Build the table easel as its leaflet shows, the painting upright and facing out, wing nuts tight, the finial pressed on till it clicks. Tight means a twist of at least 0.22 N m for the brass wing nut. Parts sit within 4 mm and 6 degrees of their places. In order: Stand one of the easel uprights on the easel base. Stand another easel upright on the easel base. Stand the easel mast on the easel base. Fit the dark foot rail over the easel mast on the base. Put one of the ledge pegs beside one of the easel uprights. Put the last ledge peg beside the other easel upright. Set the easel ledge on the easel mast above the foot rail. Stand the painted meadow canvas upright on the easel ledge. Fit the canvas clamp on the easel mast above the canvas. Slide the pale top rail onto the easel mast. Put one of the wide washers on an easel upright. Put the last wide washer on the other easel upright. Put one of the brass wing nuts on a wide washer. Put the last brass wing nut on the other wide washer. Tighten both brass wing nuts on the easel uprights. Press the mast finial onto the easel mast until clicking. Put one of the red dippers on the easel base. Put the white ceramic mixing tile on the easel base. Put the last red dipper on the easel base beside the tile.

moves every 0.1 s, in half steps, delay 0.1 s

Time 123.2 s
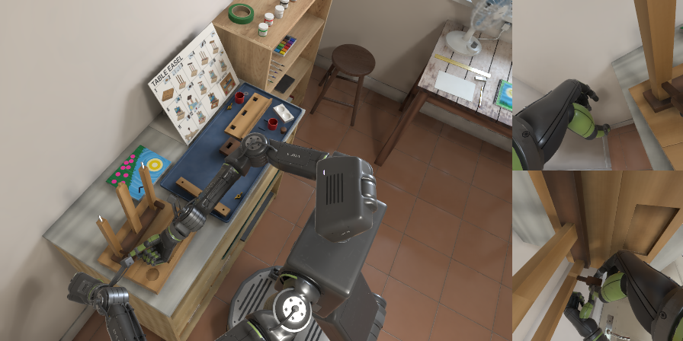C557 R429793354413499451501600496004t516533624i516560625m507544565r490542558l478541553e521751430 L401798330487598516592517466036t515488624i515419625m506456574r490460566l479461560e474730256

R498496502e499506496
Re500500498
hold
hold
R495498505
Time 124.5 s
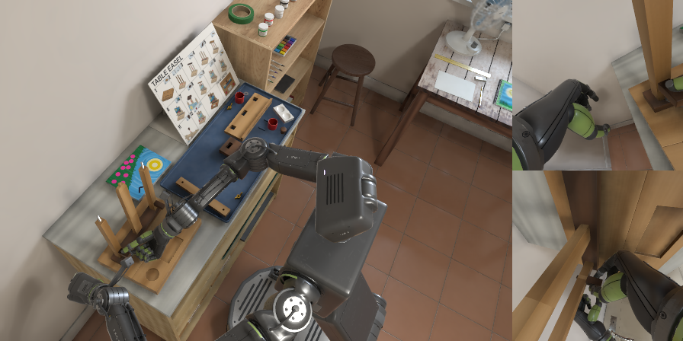C557 R424793356413499451501600496003t516533624i516560625m507544565r490542558l478541553e521754428 L401798330487598516592517466036t515488624i515419625m506456574r490460566l479461560e474730256

R500498502t503511497i502490497m500501498
Rt502509498i501492498
Rt500503499i500497499m500499500
Rt500499500i500501500m500499501r500500501l500500501
Rt500497500i500503500
Rt500495500i499505500m500500501
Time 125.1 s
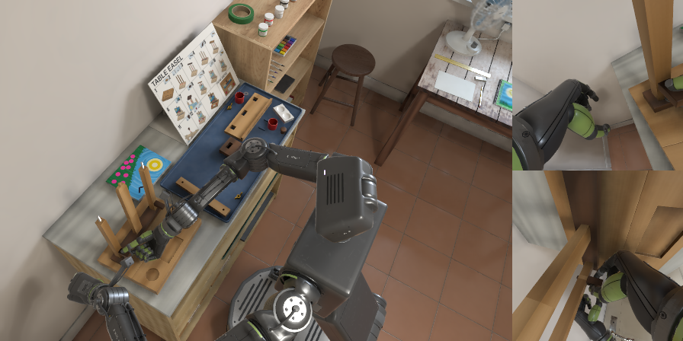C557 R424793357413499451501600496006t515531624i516561626m507544564r490542558l478541552e521754428 L401799330488598516592517466036t515488624i515419625m506456574r490460566l479461560e473730256

Rt500493500i499507500m500501503r500500502l501498503
Rt500495500m500500504l501499503
Ri500503500r500497504
Rm500498505r500498504l501499503
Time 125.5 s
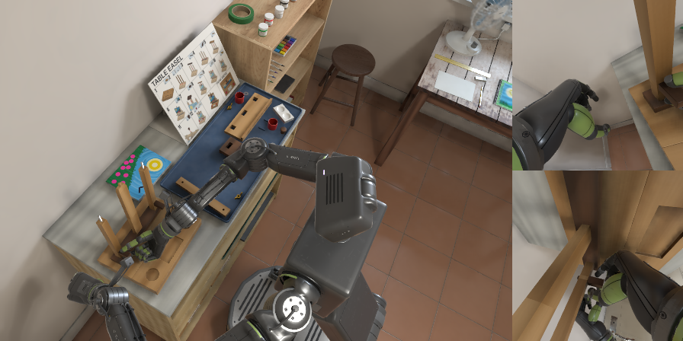C557 R424793357413499451501600496016t515526624i515568626m507544568r490541561l478540555e521754428 L401799330487598516592517466036t515488624i515419625m506456574r490460566l479461560e474730256

hold
R506498501m500499504r500500502l501499503
R513498506r500500502l500500502
R524498513r500500502
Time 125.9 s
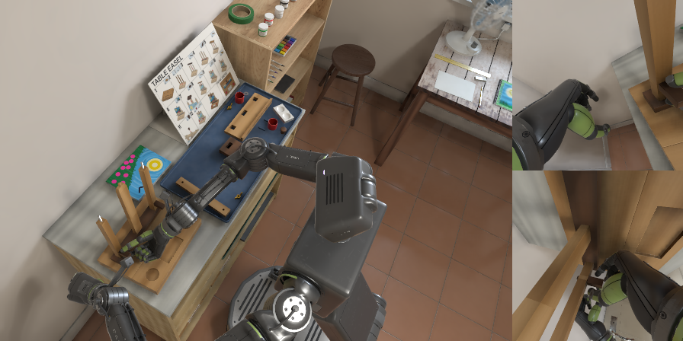C557 R424793357413499452501600496015t515525624i515569626m507542573r490540564l479539559e522754429 L401799330488598516592517466036t515488624i515419625m506456574r490460566l479461560e474730256

R535498518m499501501
R541498523
R537496519m500501501
R528496514
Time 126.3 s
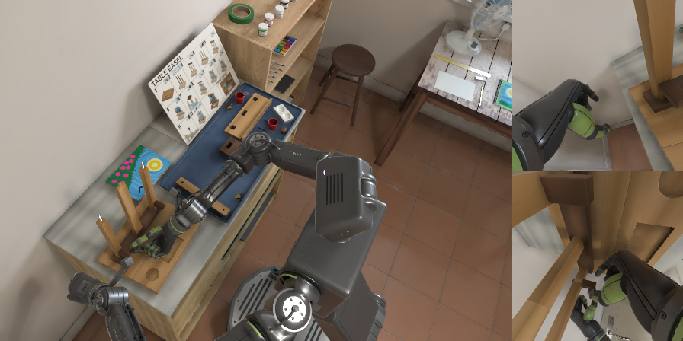C557 R432793362413499452501600496016t515525624i515569626m506543574r490540566l478539559e526756436 L401798330487598516592517466036t515488624i515419625m506456574r490460566l479461560e474730256

R515498506
R506498501
hold
hold
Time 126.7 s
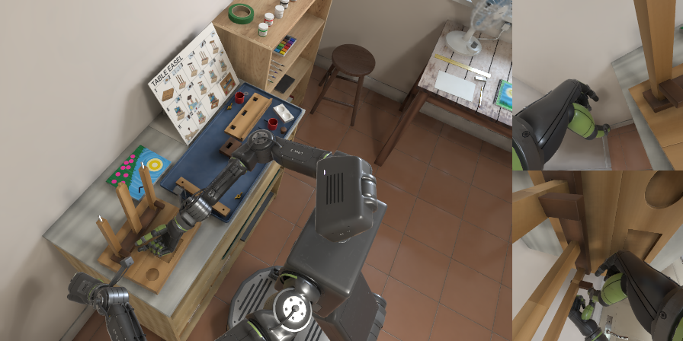C557 R433793362413499452501600496016t515525624i515569626m507543574r490540566l478539559e527756438 L401799330488598516592517466036t515488624i515419625m506456574r490460566l479461560e474730256

L527484505497502492500
L552468511494504487500
L569454515494504483500
L577448520491504479500
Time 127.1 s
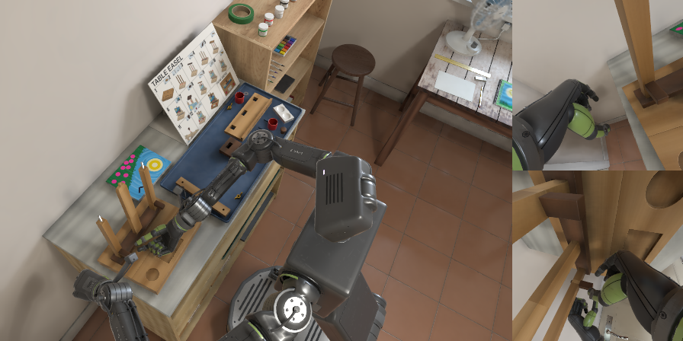C557 R433793362413499451501600496016t515525624i515569626m507543574r490540566l478539559e527756438 L410793332496599514593508464036t515488624i515419625m506456574r490460566l479461560e475727254

L580440526491504479500
L579436532491506481500
L574434539494506485500e496466515
L569430545496504486500
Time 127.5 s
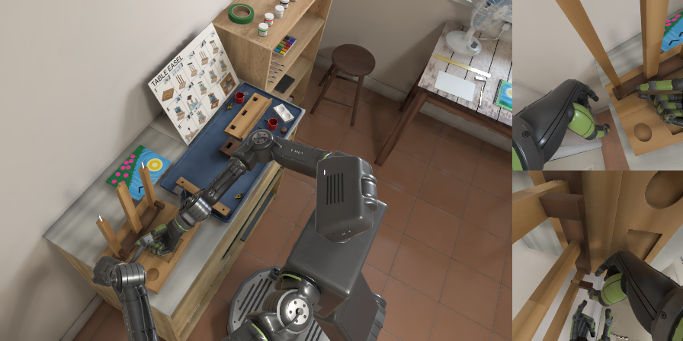C557 R433793362413499452501600496016t515525624i515569626m507543574r490540566l478539559e527756438 L428780339511599508591494460036t515488624i515419625m506456574r490460566l479461560e476722255

L563430552499502490500
L558432561499502494500
L553436568499502496500
L550440574502502498500e483454557
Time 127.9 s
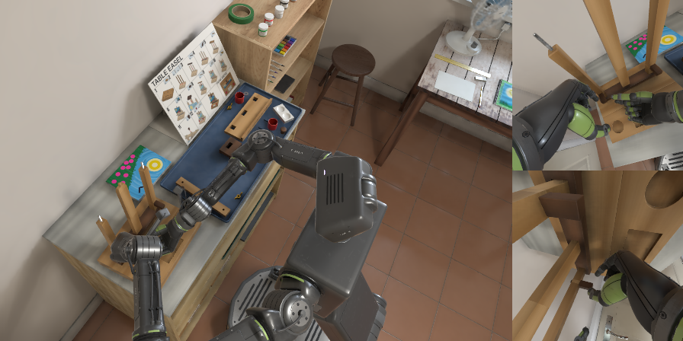C557 R433793362413499451501600496016t515525624i515569626m507543574r490540566l478539559e527756438 L440765352516598507590488459036t515488624i515419625m506456574r490460566l479461560e472713263

L547446581504502499500e486452562
L545452585504502501500e485460569
L544460587504502501500e488462574
L542468591506502503500e490464580
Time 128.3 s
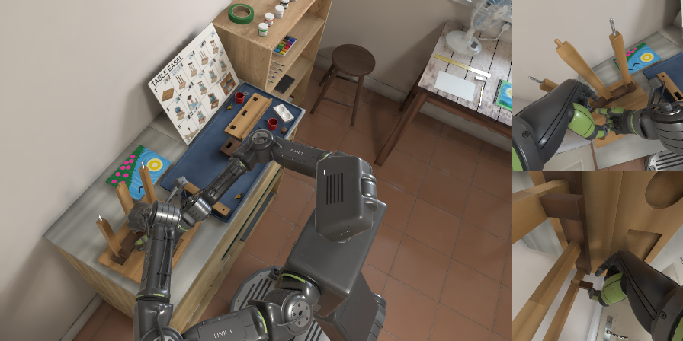C557 R433793362413499452501600496016t515525624i515569626m507543574r490540566l478539559e527756438 L450755371516598510590490457036t515488624i515419625m506456574r490460566l479461560e469703278

L543474595e493470584
L543480593504500501500e497476587
L543486595506502501500e502480589
L545490597506502501500
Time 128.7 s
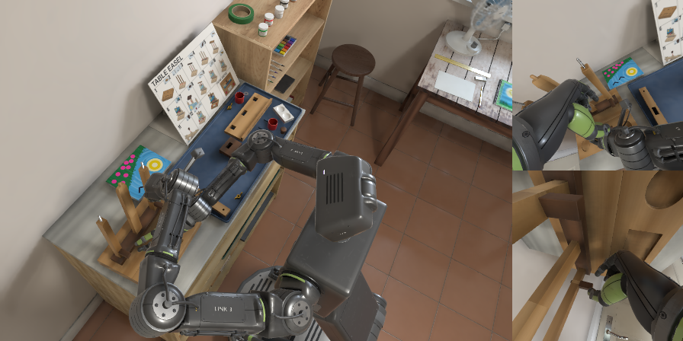C557 R433793362413499452501600496016t515525624i515569626m507543574r490540566l478539559e527756438 L458751392514598513589493456036t515488624i515419625m506456574r490460566l479461560e468697298

L545494597
L545500597504500499500
L545502593506500499500e518500590
L542504589e523500586
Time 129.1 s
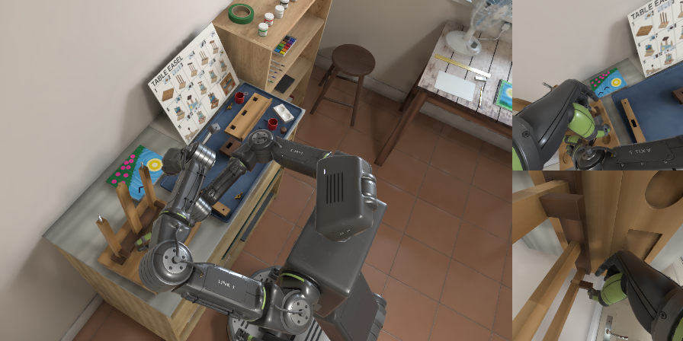C557 R433793362413499452501600496016t515525624i515569626m507543574r490540566l478539559e527756437 L467751414515598516589494455036t515488624i515419625m506456574r490460566l479461560e471696319

L536506576504502499500e522506574
L532506560
L522502542
L516500526502500500500
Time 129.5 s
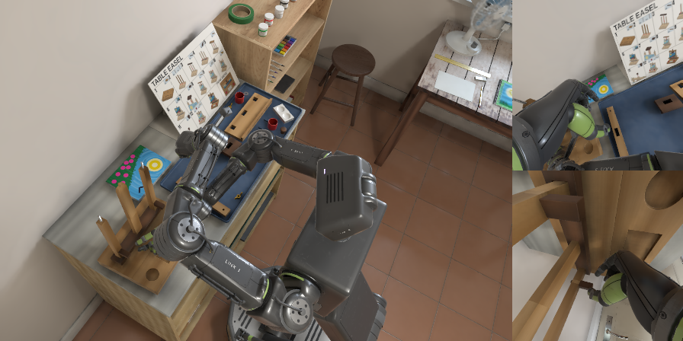C557 R434793363413499452501600496016t515525624i515569626m507543574r490540566l478539559e527756437 L473752428515597517589494454036t515488624i515419625m506456574r490460566l479461560e475697333

L508500511
hold
L502498500
hold
B500499500
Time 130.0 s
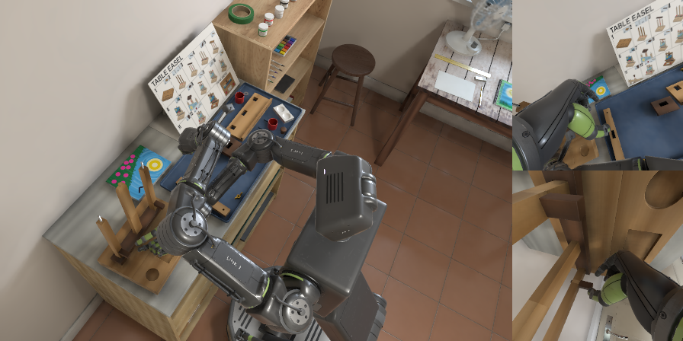C557 R434793362413499451501600496016t515525624i515569626m507543574r490540566l478539559e527756437 L474752430516597518589494454036t515488624i515419625m506456574r490460566l479461560e476698334

B503491500
B507478501
B511464502
B514455502
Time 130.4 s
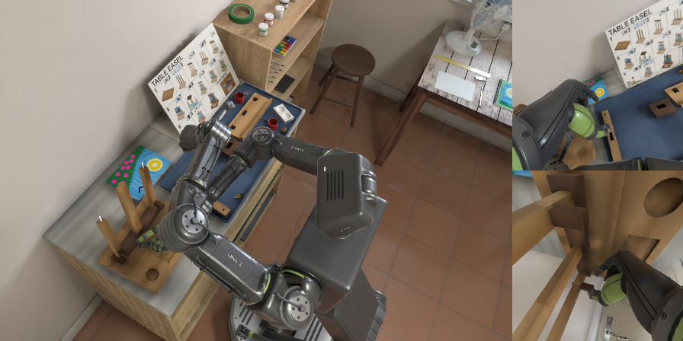C557 R435793370413499451501600497016t515525624i515569626m507543574r490540566l478539559e529756447 L475752437516597519589494455036t515488624i515419625m506456574r490460566l479461560e478698344

B515452502
B514457502
B511467502
B506483501
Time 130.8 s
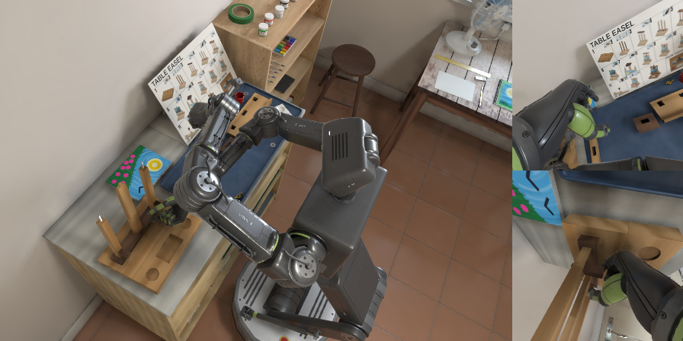C557 R440793392413499451501600495016t515525624i515569626m507543574r490540566l478539559e532756465 L480753460515597517589494455036t515488624i515419625m506456574r490460566l479461560e482698362

hold
hold
hold
L505500505
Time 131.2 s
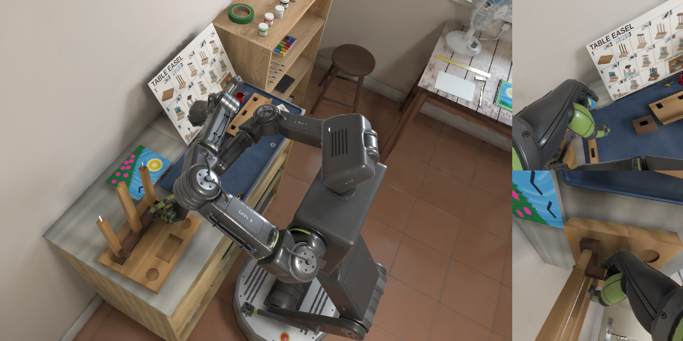C557 R439793389413499450501600497016t515525624i515569626m507543574r490540566l478539559e531756466 L479752457516597519589494455036t515488624i515419625m506456574r490460566l479461560e482697362

hold
hold
hold
hold
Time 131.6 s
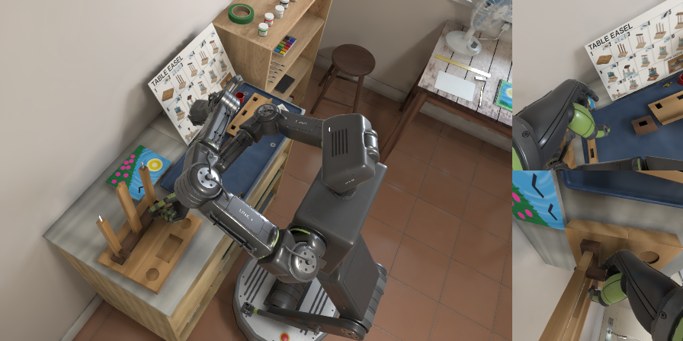C557 R439793391413499451501600496016t515525624i515569626m507543574r490540566l478539559e532756467 L480753459516597518589494455036t515488624i515419625m506456574r490460566l479461560e482698363

hold
R517490520494506499500t500488500i500511500 L502498498t500512500i500488500
R532480546485512496500t500476500i500523500 Lt500519500i500482500
R543474565481518492500t500470500i500530500 Li500483500
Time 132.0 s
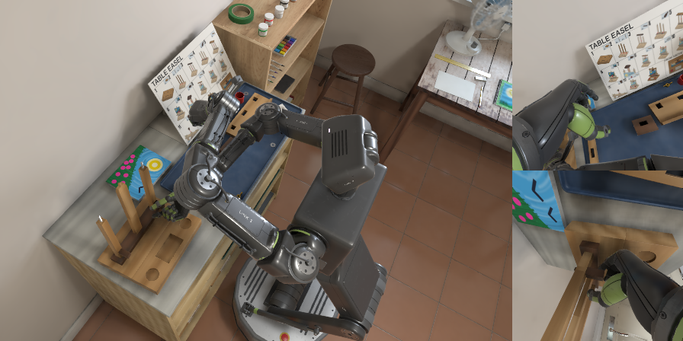C557 R442791396411498455502600491033t515514625i515580626m506544574r490540566l478539559e535757472 L479752458516597518589494455052t515499625i515407626m506456574r490460566l479461560e482698363

R548472570477522493500
R550472574475524493500
R550472574475524493500 Lt500501500
R546474573477524495500t500499500
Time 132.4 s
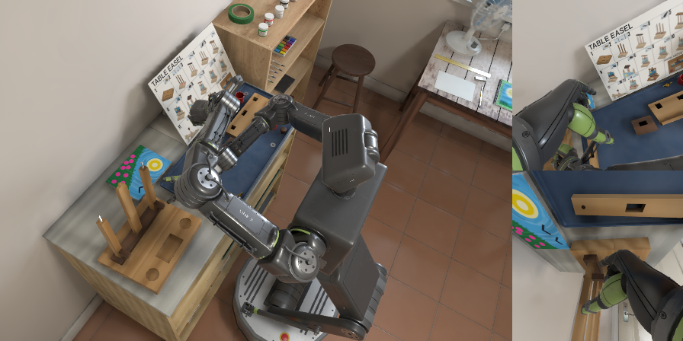C557 R453785413404497472505596472064t515493624i515599626m506544574r490540566l478539559e548759485 L480753459516597518589494455065t515507624i515398625m506456574r490460566l479461560e482698363

R546476575477526495500
R544478573477528493500
R541480569477528493500
R539482567477528495500e562512526
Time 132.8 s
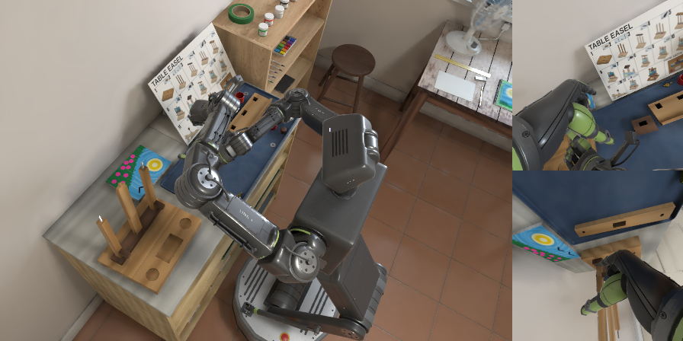C557 R462781431400499493502589455064t515492624i515599626m506544574r490540566l478539559e563761494 L480753459516597518589494455066t515508624i515398625m506456574r490460566l479461560e482698363

R539484565477528497500
R539486565479528497500
R537488566479528495500
R535488564479530495500
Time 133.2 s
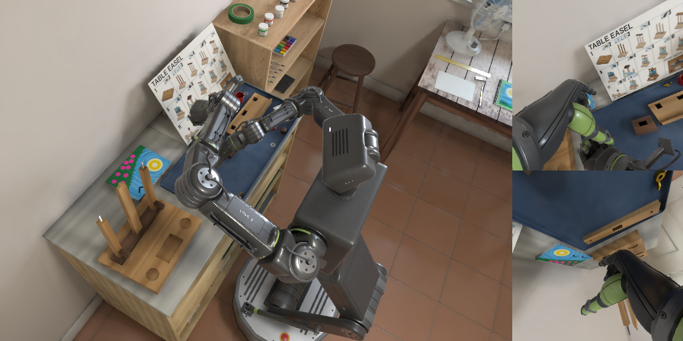C557 R471778447401503514494580440064t515492624i515599626m506544574r490540566l478539559e576762499 L480753459516597518589494455066t515508624i515398625m506456574r490460566l479461560e482698363

R534490560481530496500
R532492558481530496500
R530494559479530497500
R530494559479530497500
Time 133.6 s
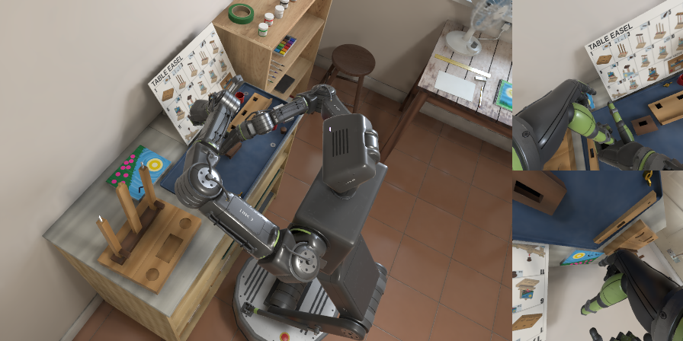C557 R478777462407510536481570431064t515492624i515599626m506544574r490540566l478539559e587761501 L480753459516597518589494455066t515508624i515398625m506456574r490460566l479461560e482698363

R530496559481530496500
R530496557481530496500
R527498555481530496500
R527498555482532498500
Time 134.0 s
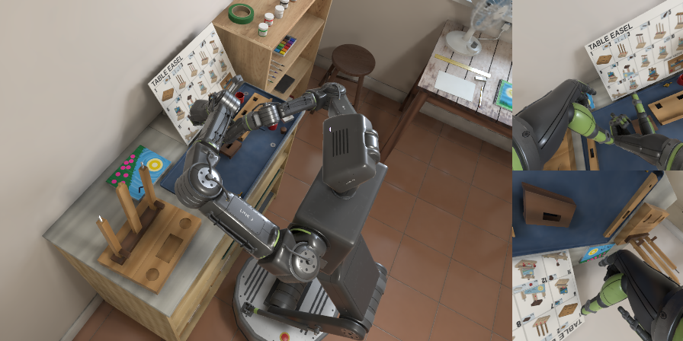C557 R485777476418519554467560427064t515492624i515599626m506544574r490540566l478539559e595759503 L480753459516597518589494455066t515508624i515398625m506456574r490460566l479461560e482698363

R525500553482532498500
R525502551482532498500
R525502551482530498500
R525504551484530498500
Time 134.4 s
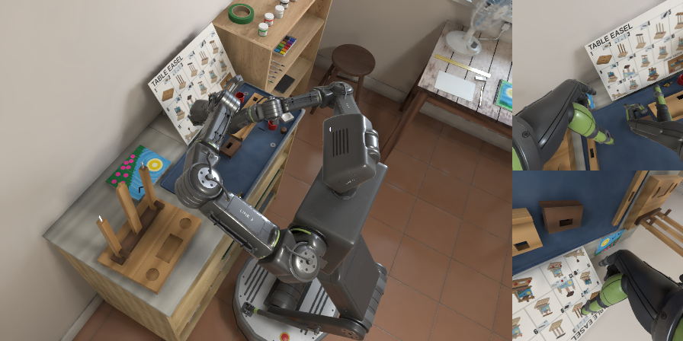C557 R491778489433529568450550429064t515492624i515599626m506544574r490540566l478539559e601758503 L480753459516597518589494455066t515508624i515398625m506456574r490460566l479461560e482698363

R525504549484532498500
R522504547482532498500
R522506547482532500500
R522508547484532500500
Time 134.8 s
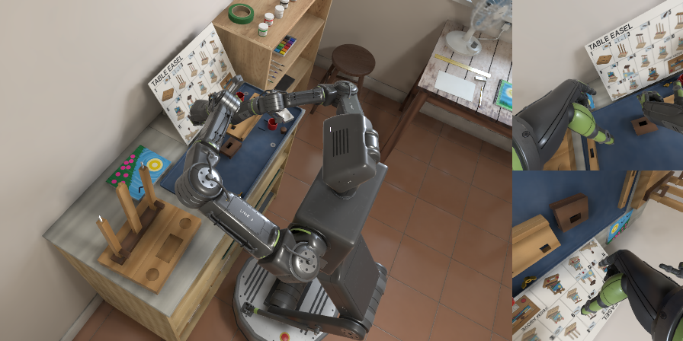C557 R496780501451540578434541437064t515492624i515599626m506544574r490540566l478539559e604757503 L480753459516597518589494455066t515508624i515398625m506456574r490460566l479461560e482698363

R522508545484532500500
R522508544482532500500
R522508544482530500500
R524508541484532500500
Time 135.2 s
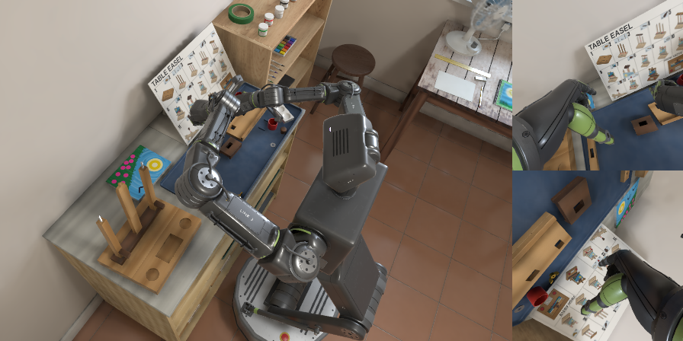C557 R502783512471551581420533450064t515492624i515599626m506544574r490540566l478539559e606757503 L480753459516597518589494455066t515508624i515398625m506456574r490460566l479461560e482698363

R524510541484532500500 L504500497
R522510542484532502500 L513516508500500498500
R521512540484532502500 L523536521
R523514537482530502500 L530552532
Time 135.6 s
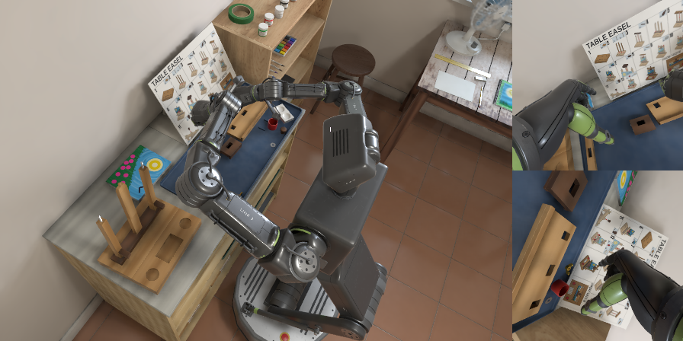C557 R508786522490562578409527467064t515492624i515599626m506544574r490540566l478539559e607757503 L482757461516597518589493455066t515508624i515398625m506456574r490460566l479461560e482700366

R523512537482530502500 L536560542e511544551
R525512537484532502500 L539560551502502502500e510568561
R523514533484532504500 L540560555501502504500e513588565
R523514533482532504500 L538562556501502504500e521594566
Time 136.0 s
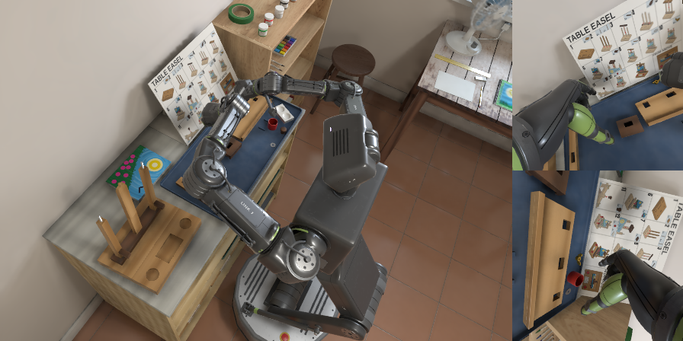C557 R513790530506572569403521487064t515492624i515599626m506544574r490540566l478539559e607757503 L490771473515597517589494454066t515508624i515398625m506456574r490460566l479461560e485714379

R527514533482532504500 L537562554e528594559
R528514531482532504500 L539564551500502500500e535600552
R526514529485530506500 L537566548e543586549
R526514527485530506500 L534570540501502496500e543570537
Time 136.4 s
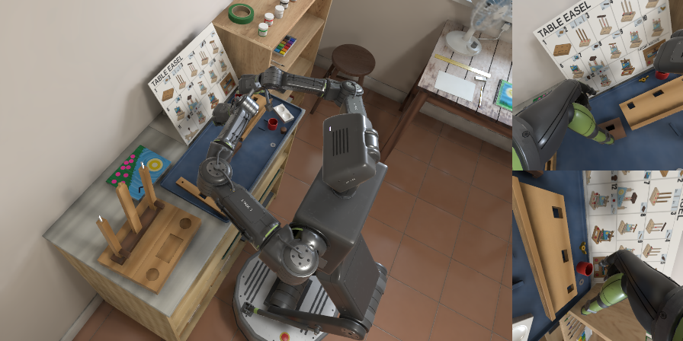C557 R519795537519581556402517508064t515492624i515599626m506544574r490540566l478539559e608757503 L497786485515598516588494453066t515508624i515398625m506456574r490460566l479461560e492734391

R527514525485530506500 L530566532503504494500e538564527
R518508512490518503500 L518540516e524542515
R506500501
hold
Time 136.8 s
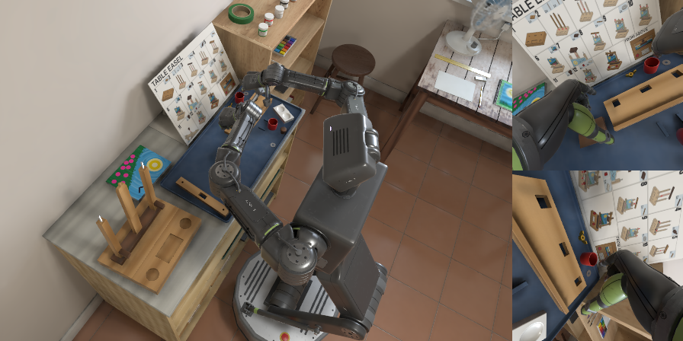C557 R523797541524586546403516520064t515492624i515599626m506544574r490540566l478539559e609757503 L502795490519597517587492452066t515508624i515399625m506456574r490460566l479461560e497742394

L499496496
hold
hold
R499496496
